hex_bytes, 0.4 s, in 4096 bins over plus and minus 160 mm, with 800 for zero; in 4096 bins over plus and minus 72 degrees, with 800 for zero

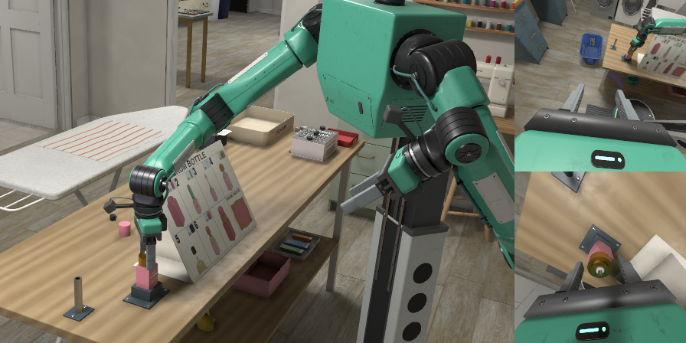R -217 810 1437, 0 100 0, -35 0 94, 66. L 197 432 1014, -69 68 25, 33 0 94, 60. Camera 923, 3 36 93, 100 -7 0

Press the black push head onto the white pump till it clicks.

7FD80660780080080066480080080080080080073A
